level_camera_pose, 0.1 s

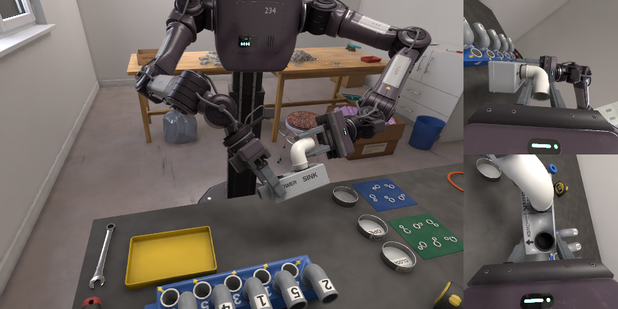R 104 387 454, 60 71 -38, 14 -55 -82, 55. L 174 321 533, -89 8 -46, -33 -80 49, 33. Camera 543, 1 55 84, 100 -2 0
R526597364560571462514445418055 L544580383411508454467420549033

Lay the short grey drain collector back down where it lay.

R526596361557575465528442423045 L544578383407517467468420550000
